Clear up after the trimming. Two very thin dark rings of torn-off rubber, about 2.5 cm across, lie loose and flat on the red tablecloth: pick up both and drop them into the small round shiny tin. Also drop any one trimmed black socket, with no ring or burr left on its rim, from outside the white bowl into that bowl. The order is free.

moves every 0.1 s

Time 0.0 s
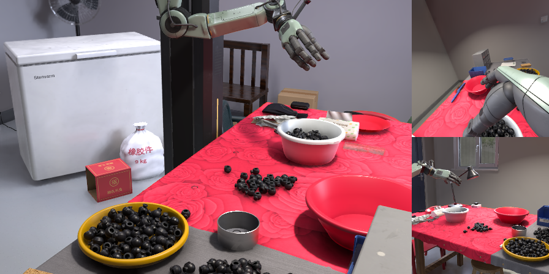C522 R588574607567562459457488411115t519487648i527625649m505626650r484626645e476558668

hold
Rm500498500
Ri497500500m500477498r500488501
Ri495500500m501448482r500451492
Ri493500499m502436455r502430465
Rm502453450r503440438
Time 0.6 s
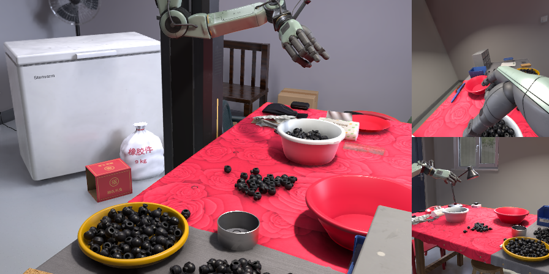C522 R588574607567562459457488411087t519487648i521622649m506563619r484563624e476558668

Rm502480464r504472445
hold
Rm500498492r500500491
Ri500501500m500500494
R497501500501498501500t500503501i500497500m500500496
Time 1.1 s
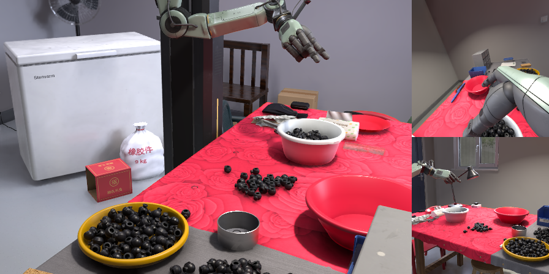C522 R588574607567562459457488410081t520487647i520621650m508553590r487548580e476558668

R493504499501495502500t500507501i500494500
R488506499502492504500t500510501i500491500
R483507499503488505500t500511500i500490500
R480509498503486506500t500510500i500490500
R478511498503485508500t500510500i500489498
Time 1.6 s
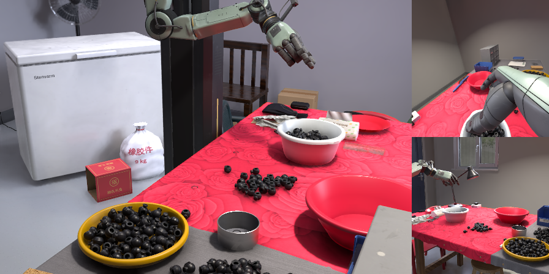C522 R580579607567571476477489403058t520502649i520606650m508553590r487548580e464559669

R477511498502484508500t500510500i500489492
R478511498502483508500t500510495i501490486
R478511499501483509500t500511488i501491483
R478511499500484509500t501510484i502492488
R478511499500484508500t501507487i501491495
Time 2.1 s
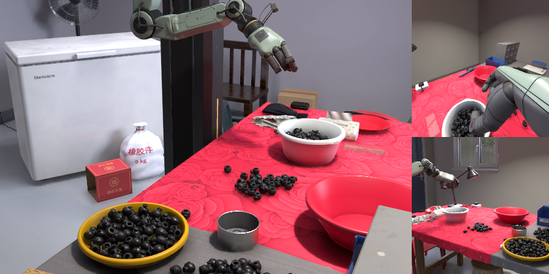C522 R567586607558581499511491401032t521519635i522588631m508553590r487548580e451559673

R478511499500484508500t502507491i501496499
R478512499499484509500t501508495i500496500
R479512499498483509500t500503500i500499500
R479511499498483509500t500503501i501493498m500500498r500500498
R479512500498484509500t500497499i500498500m500499500r500500499
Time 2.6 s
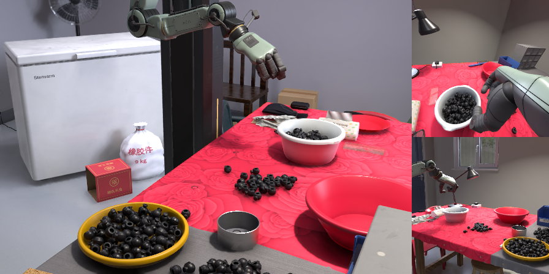C522 R554592607542590513543493410021t522526631i523581630m508553589r487548579e447559678

R479513500497484509500t501501498m500500501
R479512500496483508500t501504499m500500501r500500501
R478512500496483508500t501507498i501494498m500500499r500500499
R478512501496484508500t501513496i502487495m500499496r500500497
R479512501495484508500t500501500i500502500m500501500r500500501
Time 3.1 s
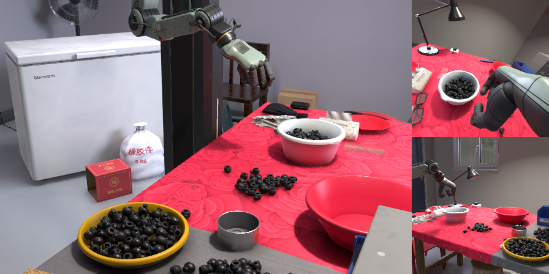C522 R541599607523596516569495428008t523535626i524573627m508552587r487548578e448558681

R479512500494483507500m500501501r500500502
R479512500494483507500r500500502
R479512501494484507500m500500501
R480511501494485506500
R483510501495487504500
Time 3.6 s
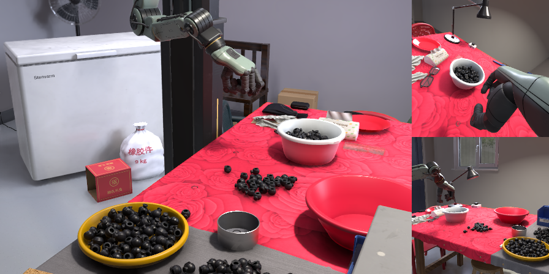C522 R529606607508599509588497453018t523531629i523582630m508553589r487548580e448558683

R487508502496490503500
R490506501496493503500
R494503500498495502500
R498501500
R500500500
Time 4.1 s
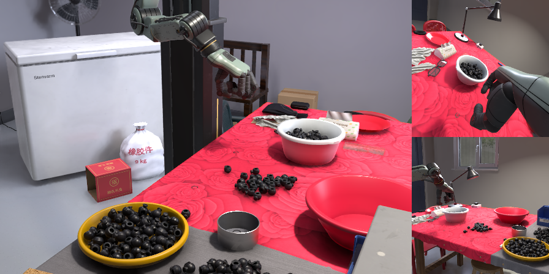C522 R525608608504600506593498462018t523531629i523582630m508553589r487548580e449558685

hold
hold
R500502500
R500507500e500507500
R500513500e500514500
R500518500e500519501
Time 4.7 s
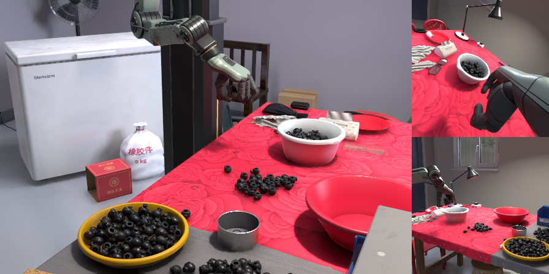C522 R526613608504600506593498462018t523531629i523582630m508553589r487548580e449561685

R500523500e500520501
R500525500e499520501
R500522500e500520501
R500520500e500520501
R500519500e500520501
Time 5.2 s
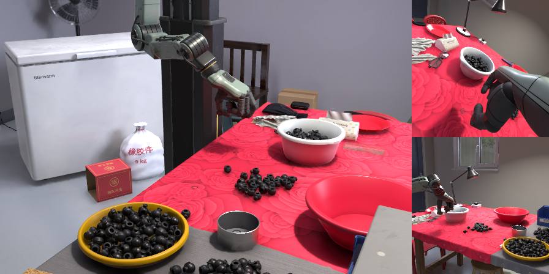C522 R526625608504600506593498462018t523531629i523582630m508553590r487548580e449572685

R500519500e500520501
R500520500e500520500
R500520500e500520500
R500520500e500520500
R500520500e500520501
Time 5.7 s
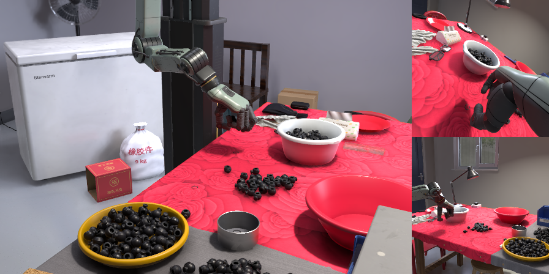C522 R526637608504600506593498462018t523531629i523582630m508553589r487548580e449583685

R499519500e500520501
R499518500e500520500
R500517500e500520500
R500514500e500520500
R500508500e500513500
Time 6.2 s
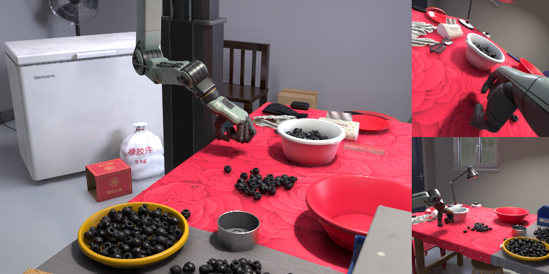C522 R525646608504600506593498462018t523531629i523582630m508553590r487548580e449595685

R500502500
hold
hold
hold
hold
R502506500500503500500
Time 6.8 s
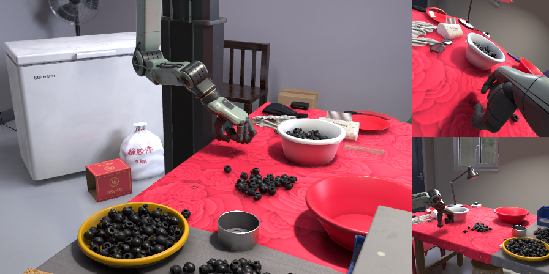C522 R525646608504600505592498462018t523531629i523582630m508553590r487548580e449596685

R504512500500505500500
R504517501500505500500
R503518501500505500500
R502516501
R501511500499502500500
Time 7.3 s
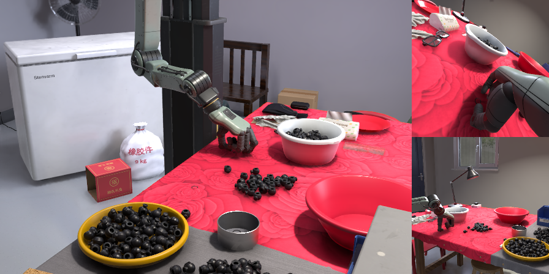C522 R527655608504600506589499454018t523531629i523582630m508553590r487548580e447595685

R501508500
R500505500
R500505500i500500501
hold
Rt499499501
Ri499500501
hold
R500504501t499500502
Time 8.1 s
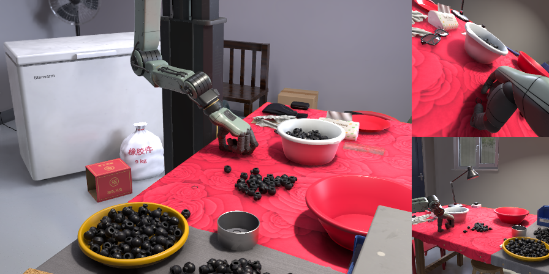C522 R528655608504600505588498453017t522531628i523581630m508553590r487548580e447595685

R500503502
R500502502i499501502
R500502501
Rt500499501
Rt500501500i500498500
Rt501505500i501495500
hold
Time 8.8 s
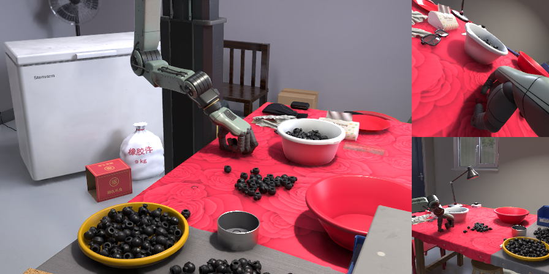C522 R528655608505600505588498453015t522532629i523580631m508553590r487548580e447595685

R499502501i501495500
Ri500495500
Rt500502500i500495500
Rt500502500i500495500
R500503500t500503500i501495500
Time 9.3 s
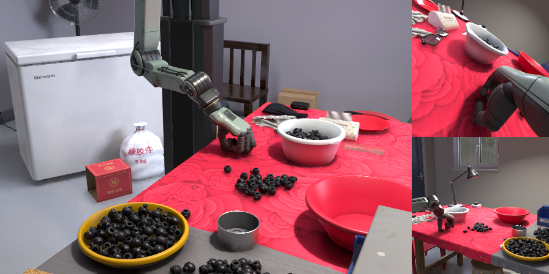C522 R527655608505600505589498454006t522537628i524572630m508553589r487548580e447595686

Rt500503500i501495500
Rt500503501i501496501
Rt500499500i499500500
R500503501t500501499i500498499m500500498r500500498
Ri500498498m500500496r500500496
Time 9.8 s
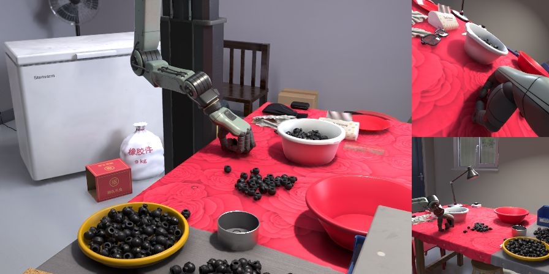C522 R528655608505600504589498453004t522538628i524569630m508553589r487548579e447595685

Rt500503499i500497499
Rm500500496r500500496
hold
Rm500500496r500501497
R500500500
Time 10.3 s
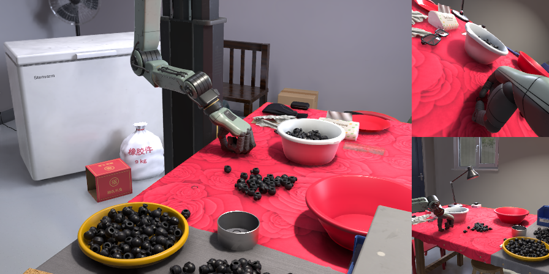C522 R528655608505600504589498453004t522538628i524569630m508553583r487549574e447595685

hold
R499501501m500500498r500501498
R499500501t500502500m500500499r500501499
Rt500501500i500498500m500500501
R500499500i500499500m500500502r500499502
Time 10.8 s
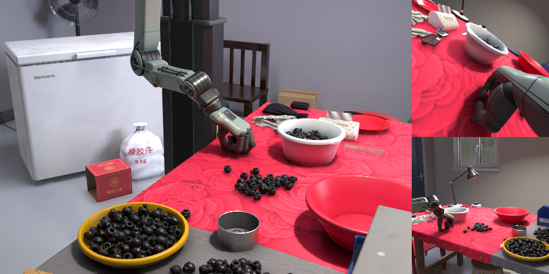C522 R527655608504600505589498454004t522538628i524569631m508553581r487550572e447595686

R500498500m500500503r500499503
R500498500m500500503r500499503
R500498500m500500503r500500503
R500495500m500500503
R500491500t501500500r500500502
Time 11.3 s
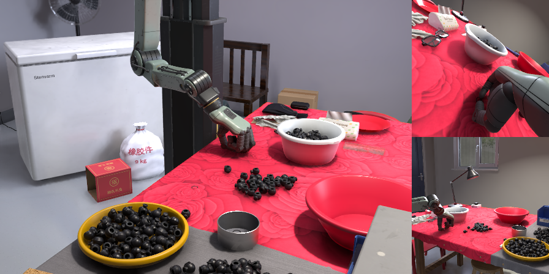C522 R527653608504600505589498454004t522538628i524569631m508553585r487549576e447595686

R500487500m500500502
R500485500
R500490500t499501500r500500501
hold
hold
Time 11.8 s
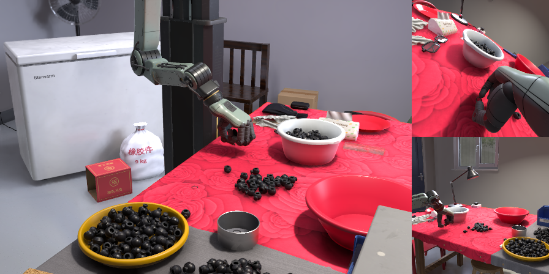C522 R527648608504600505589498454004t522538629i524569631m508552587r487549578e447595686

Rt500501500m500500501
R500499499
R500491495498499500500
R499483489495498501500
R499476481491498502500
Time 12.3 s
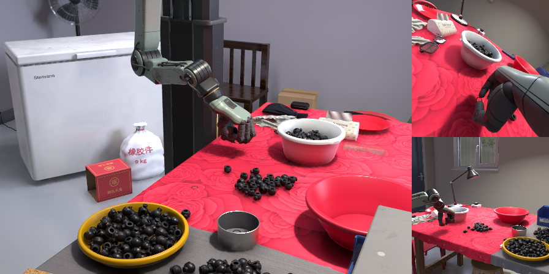C522 R527644606504600501589497455003t522538629i524569631m508552588r487549578e447595685

R499472474488497502500
R499473466485496502500
R498478459483496503500
R497486454483497502500
R497493451484497502500
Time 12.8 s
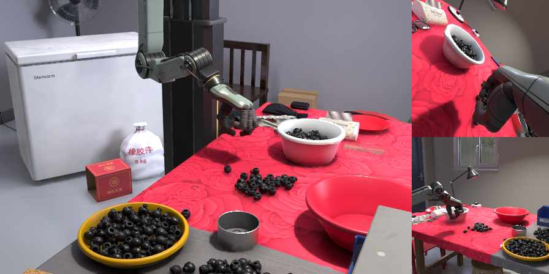C522 R526631584501596473592489463003t522538629i524569631m508552588r487549578e452596678

R497497450485498502500
R497500449487500501500
R497501448490501501500
R497501447493503501500
R498501447495504500500
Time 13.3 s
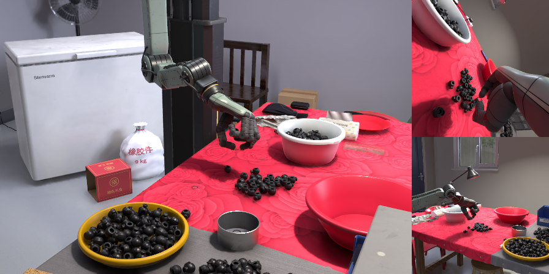C522 R524631555498589454593484466003t522538629i524569631m508552588r487549578e460597664

R498500447496504500500
R497500447498504500500
R497500447499505500500
R498500447499505500500
R498501447499505500500
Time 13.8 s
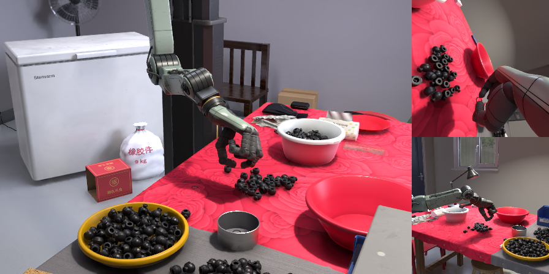C522 R523631525494587451590483459003t522538629i524569631m508552588r487549578e468592642

R498502447500504500500
R498502447500504499500
R497504451500504499500
R498507455500504500500
R498508460499503500500
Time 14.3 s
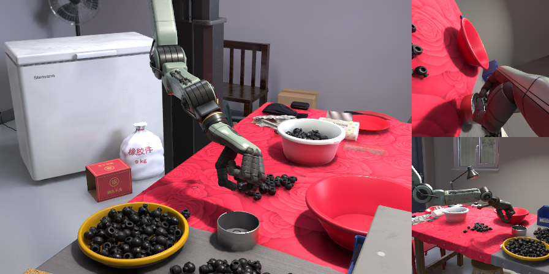C522 R521633497490587452586483452003t522538629i524569631m508552588r487549578e473580617

R499510467499502500500
R499512473500502500500
R500512479500502499500
R500511487
R500507495500501500500
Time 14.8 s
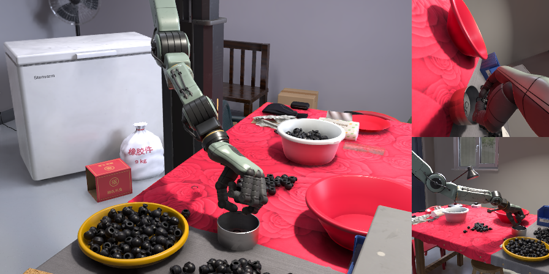C522 R521639482489587452585483450003t522538629i524569631m508552588r487549578e476567601

Rt500499500i500501500
R500500501
Rt500498500i500502500
R500500500t500496500i499507500m500500501r500500501
Rt501493500i499510500
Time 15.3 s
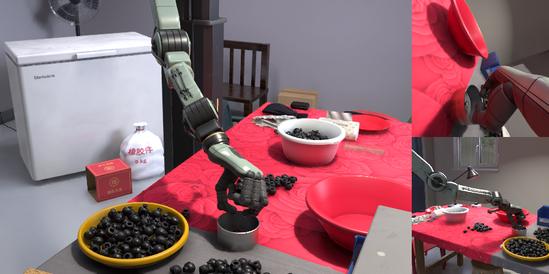C522 R521639482489587452584483449007t522536629i524571631m508552588r487549578e477566600

Rt500491502i498511500m500500501r500499502
Rt500495500
Rt500499500m500500501
Rt500502499
hold
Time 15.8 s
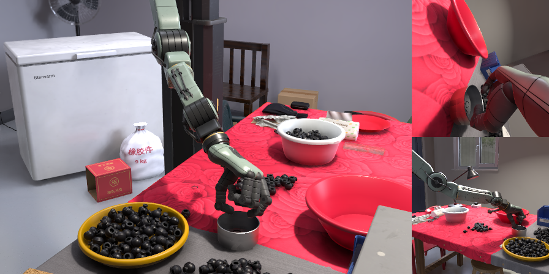C522 R521639482489587452584483449019t522530629i523582631m508552589r487548580e477566600

hold
hold
R497493506
R494487513
R491486520
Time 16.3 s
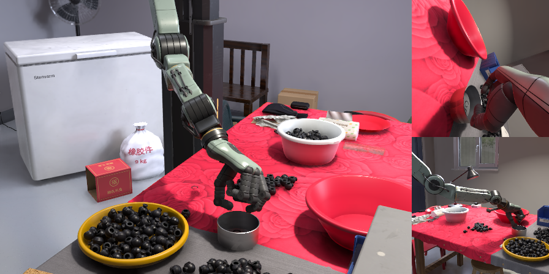C522 R520637484489587452584483449018t522530629i523582631m508552590r487548580e475571605

R490487523500501500500
R488490527
R485494533500501500500
R483498539
R481499542
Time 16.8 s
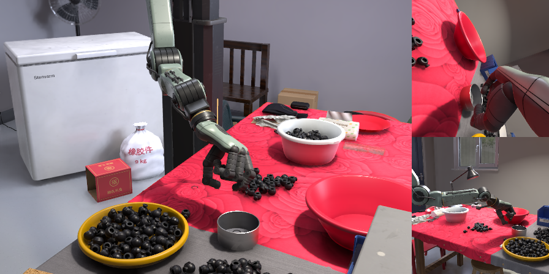C522 R512631502488587452584482448018t522530629i523582631m508552590r487548580e469585625

R480500544502500500500
R480501544505500499500
R480501543508499498500
R481500541512497496500
R482501537515496496500
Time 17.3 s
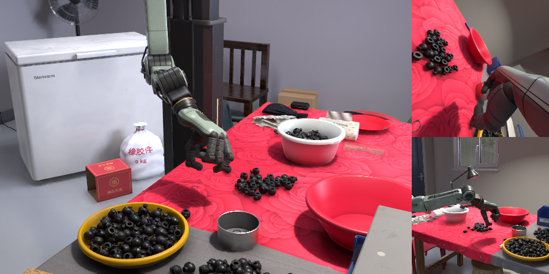C522 R501631526492592461584485448018t522530629i523582631m508552590r487548580e462593644

R484504532516495496500
R486507527517494496500
R487513523517495496500
R489517520516495497500
R491520516515495497500
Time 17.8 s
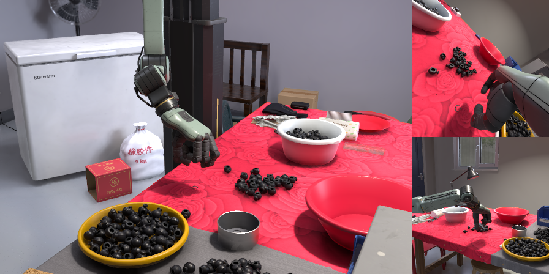C522 R494637542502599489588494453018t522530629i523582631m508552590r487548580e459593643

R493521512513496498500
R495520508509498499500
R498515505506498499500
R499507503
R499502501501500500500
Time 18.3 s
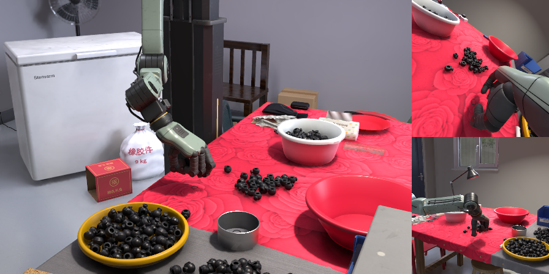C522 R492646547505600505590498457018t522530629i523582631m508552590r487548580e458592639

hold
hold
R504508499500495500500
R508517499500490500500
R507520499500491500500
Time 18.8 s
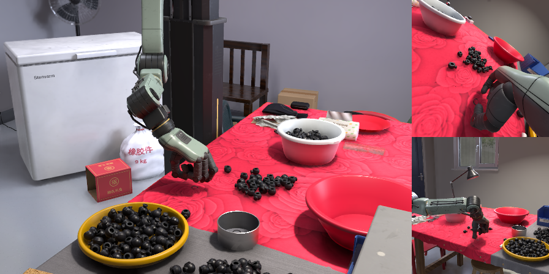C522 R493649547504600506593498464018t522530629i523582631m508552590r487548580e458591636

R504517499500495500500
R502511500
R500506500499499500500
hold
hold
hold
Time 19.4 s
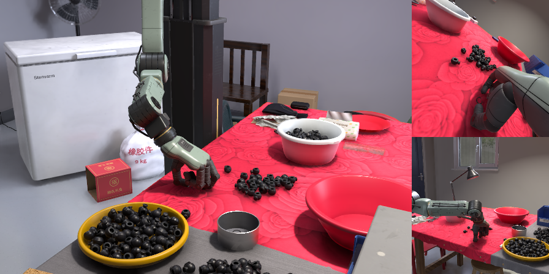C522 R495655547504600505595498469018t522531629i523582631m508552590r487548580e458590634

R500502500
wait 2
Rt500501500i500498500
Rt500504500i501495500
hold
R500502501t500504500i501495500
Ri500495500
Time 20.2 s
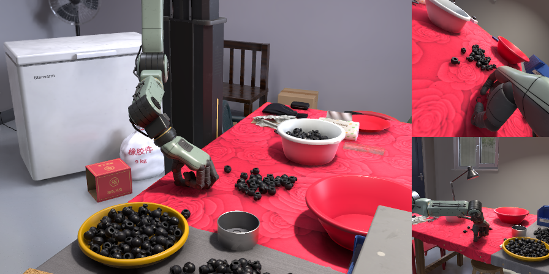C522 R495655547504600505595498468011t522534628i524576630m508552590r487548580e458590634

Ri500495500
Rt500502500i500495500
Rt500503500i500496500
R500502501t500504500i500496500
Ri500496501
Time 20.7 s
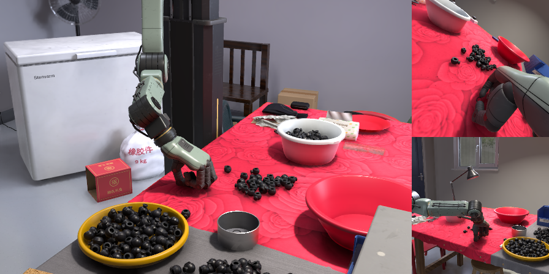C522 R495655547504600505595498468004t522538628i524570630m508552590r487548580e459590634

Rt500503501i500496501
Rt500499500i500499500
Rt500501499i500498499m500500498r500501498
R499504501m500499496r500500496
Rt500503499i500497499
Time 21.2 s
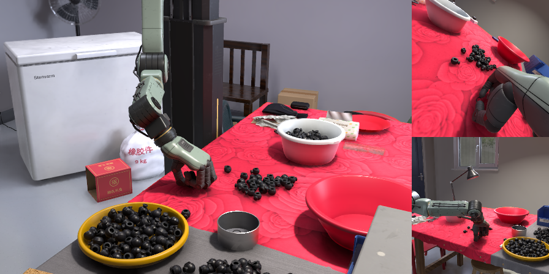C522 R495655547504600505595498468003t522538628i524569630m508552587r487548577e459590634

Rm500500496r500500496
R499504501m500500496r500500497
hold
Rm500500497r500501497
hold
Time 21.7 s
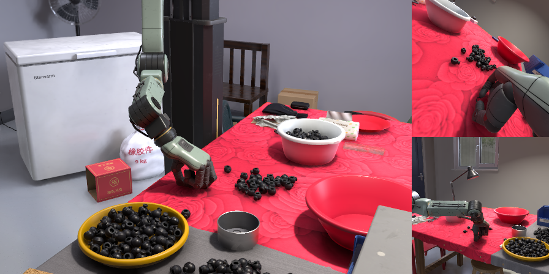C522 R495655547504600505595498468003t522538628i524569630m508552582r487549572e459590634

hold
Rm500501499r500501499
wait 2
R500502500t500501500i500498500
R499503501t500499500i500499500m500499500
R499502501t500501500
Rt500501500
R499501501
R500500501
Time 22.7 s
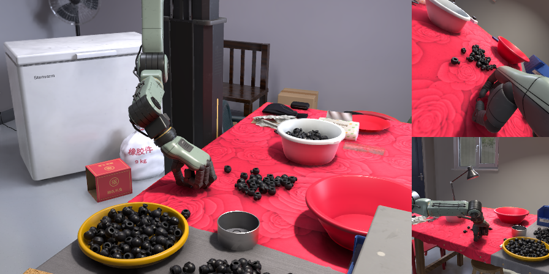C522 R495655547504600505595498468003t522538628i524569630m508552580r487550571e458590634

hold
R500499500
R499495500
R500491500
R500487500
R500485500
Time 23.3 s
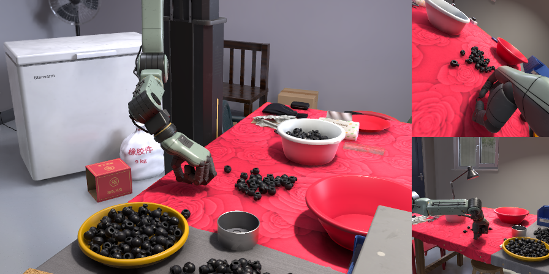C522 R495651547504600505595498468003t522538628i524569631m508552580r487550571e458590634

R500490500t500502499
R500497500
Ri500499499
hold
R500498500
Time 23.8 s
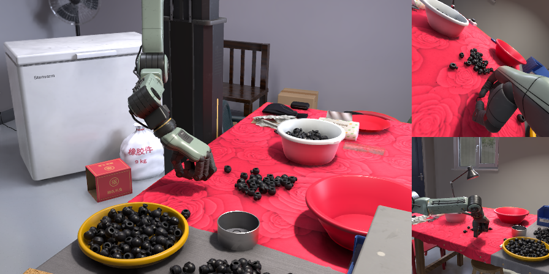C522 R495649547504600505595498468003t522538628i524569630m508552580r487550571e458590634

R501490498498502500500
R503481495494503500500
R504474491491504501500i500498499
R506471488489506501500
R507473485486508501500
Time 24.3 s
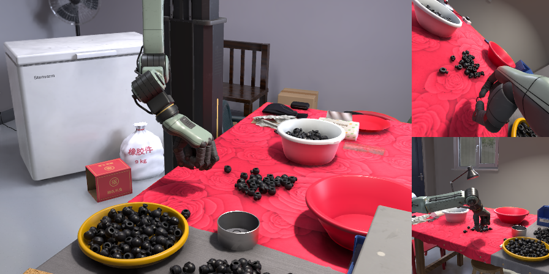C522 R496638542503600492592495462003t522538628i524569630m508552580r487550571e459592638

R509478483485508502500t500502499
R510485481484508503500
R511491478484508503500
R513497472484508503500i500497499
R516500465484508504500
